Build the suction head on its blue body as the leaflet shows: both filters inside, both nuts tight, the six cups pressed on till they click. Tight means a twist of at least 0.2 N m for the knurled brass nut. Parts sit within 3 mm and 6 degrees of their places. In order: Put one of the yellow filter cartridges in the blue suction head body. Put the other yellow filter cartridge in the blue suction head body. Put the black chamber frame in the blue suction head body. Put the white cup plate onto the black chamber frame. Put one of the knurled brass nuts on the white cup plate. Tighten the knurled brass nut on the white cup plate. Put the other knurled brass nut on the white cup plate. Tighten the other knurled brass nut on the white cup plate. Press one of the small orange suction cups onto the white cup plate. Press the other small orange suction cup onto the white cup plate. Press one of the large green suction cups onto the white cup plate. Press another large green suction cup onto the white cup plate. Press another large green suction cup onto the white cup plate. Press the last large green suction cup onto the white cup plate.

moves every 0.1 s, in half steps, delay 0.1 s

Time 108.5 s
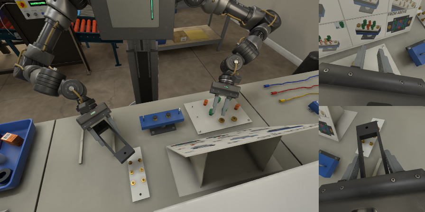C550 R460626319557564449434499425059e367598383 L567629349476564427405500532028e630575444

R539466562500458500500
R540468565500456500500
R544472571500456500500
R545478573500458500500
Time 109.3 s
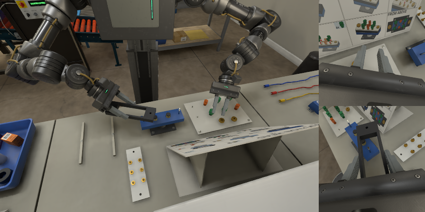C550 R476617345575565487484499401059e371591375 L567629349476564427405500532028e631575444

R534500564500458500500
R531502556500460500500
R526508552500466500500
R522512542500474500500
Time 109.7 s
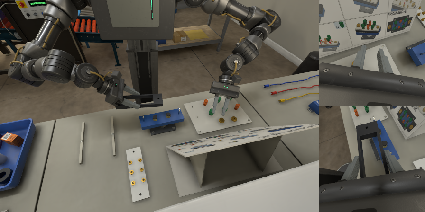C550 R483617358576564509512499401059e377591372 L567629349476564427405500532028e631575444

R515514530500482500500
R508510516
hold
hold
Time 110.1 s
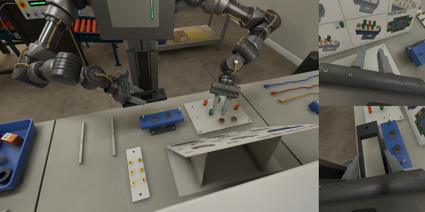C550 R487619364574565519525499403059e381591370 L567629349476564427405500532028e631575444

hold
R514496488501500498500
R531494474
R554492453501500498500
R571492441501500498500
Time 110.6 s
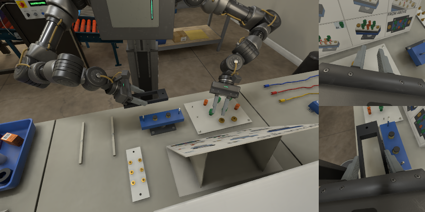C550 R489619362574564519525500403059e384591369 L567629349476564427405500532028e631575444

R577494437
R570500443499502497500e574488479
R546512463
R520520483
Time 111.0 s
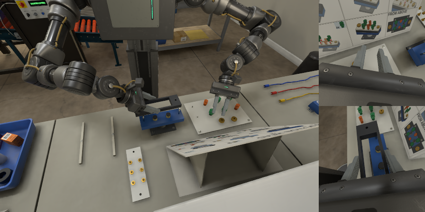C550 R501618352575563520526500403059e398587363 L567629348476564427405500531028e631575444

R504516495
R498508499
hold
hold
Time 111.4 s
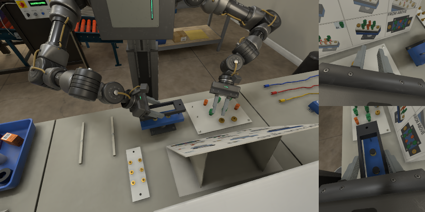C550 R506621349576563519525499403059e401588364 L567629349476564427405500532028e630575444

hold
hold
R498502499
R499504497
R500508500
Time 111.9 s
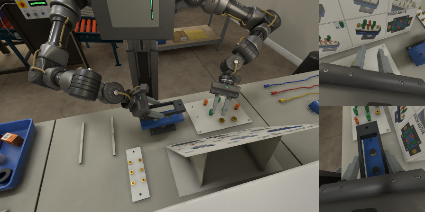C550 R506622349575563519525499403059e401588364 L567629349476564427405500532028e630575444

R500510500
R500510500
R498512499
R498510499
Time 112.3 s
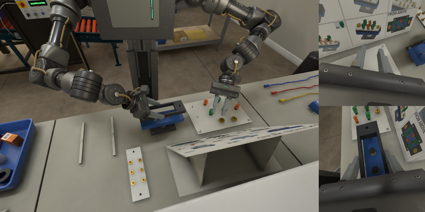C550 R506623349575563519525499403059e401589364 L567629349476564427405500532028e630575444

R498510499
R498510499
R498512499
R498512499
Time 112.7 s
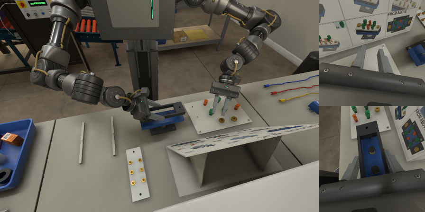C550 R506626348576563519525499403059e401590365 L567629349476564427405500532028e630575444

R498510499
R498510499
R498510499
R498512499
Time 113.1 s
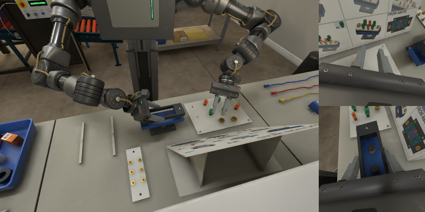C550 R506628348575563519525499403059e401591365 L567629349476564427405500532028e630575444

R498512499
R498510499
R498510499
R498510499
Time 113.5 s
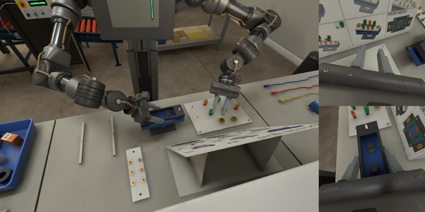C550 R506630348575563519525499403059e402592366 L567629349476564427405500532028e630575444

R498510499
R498506499
R498504499
R498504499
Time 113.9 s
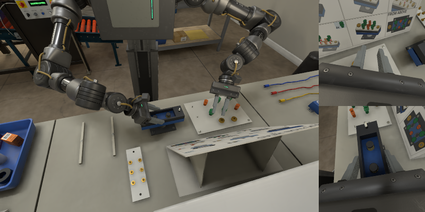C550 R506632348575563519525499403059e402593366 L567629349476564427405500532028e630575444

R498506499
R498506499501500498500
R498500499500500500500
R498498499501500498500
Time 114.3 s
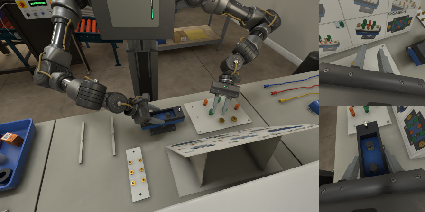C550 R506633348575563519525499403059e402593366 L567629349476564427405500532028e630575444

R498498499
hold
hold
hold
R498500499501500498513
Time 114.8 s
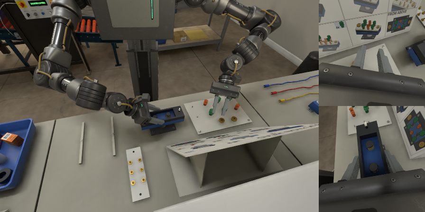C550 R506633348575563519525500403059e402593366 L567629349476564427405500532028e630575444

hold
hold
hold
hold
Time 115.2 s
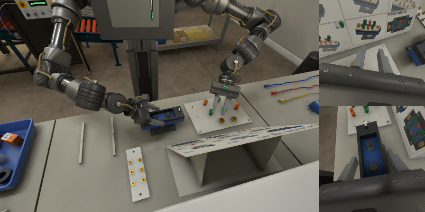C550 R506633348575563519525500403072e402593366 L567629349476564427405500532028e631575444

hold
R500482500
R498466499500504500500
R498454490500516500500
R496454483500530500500
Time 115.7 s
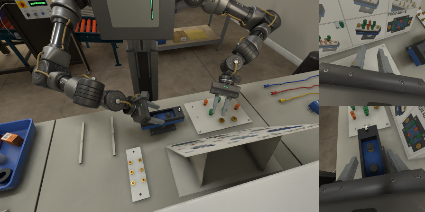C550 R506629348576563518523500403072e401592366 L567629348476564427405500532028e631575444

R492460473500538500500
R489468465500540500500
R485478454500542500500
R484486450500542500500
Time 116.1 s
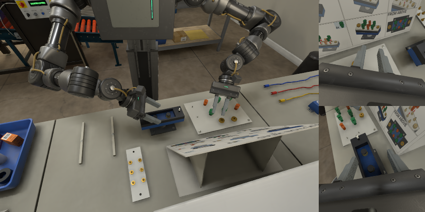C550 R504621342578563498498500400072e397593367 L567629349476564427405500532028e630575444

R480494444500542500500
R476498440500542500500
R474502437500542500500
R473506434500542500500
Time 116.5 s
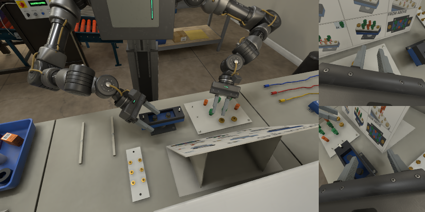C550 R500620331574563477470500404072e394594368 L567629349476564427405500532028e630575444

R475512435500542500500
R474516439499542502500
R475520442499542502500
R474520443500542500500
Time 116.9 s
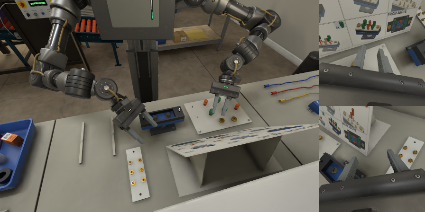C550 R495622319565563458445500416072e393596370 L567629349476564427405500532028e630575444

R473524445500544500500
R474528448500542500500
R474530448499542502500
R476530449499542502500
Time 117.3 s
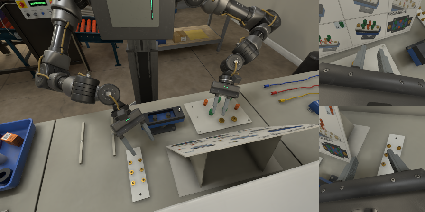C550 R490627308550564441424500435072e396599371 L567629349476564427405500532028e630575444

R477530456500542500500
R478530460500542500500
R478532460500540500500
R480534461499536502500
